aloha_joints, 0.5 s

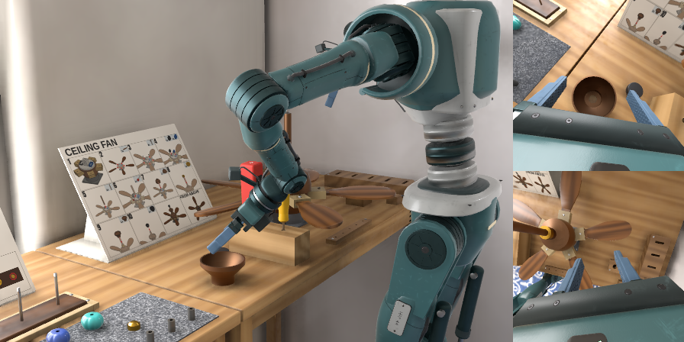R joints 70 73 -63 119 81 -80 20, 444 -298 1101, 32 14 -94, 42 -91 0, 56. L joints 62 70 -120 126 -8 -69 119, 366 340 881, 67 24 -71, 34 -94 0, 110. Torso joints 504. Base. Camera -469 1431 1358, 55 -80 -23, -83 -56 -1
[1.086, 1.226, -2.101, 2.196, -0.135, -1.196, 2.078, 1.00, 1.215, 1.279, -1.107, 2.080, 1.418, -1.394, 0.348, 0.51, 0.504, 0.000, 0.000, 0.000]

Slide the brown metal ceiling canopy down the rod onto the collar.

[1.017, 1.160, -2.096, 2.095, -0.183, -1.174, 2.142, 1.00, 1.216, 1.277, -1.108, 2.077, 1.419, -1.394, 0.344, 0.51, 0.504, 0.000, 0.000, 0.000]
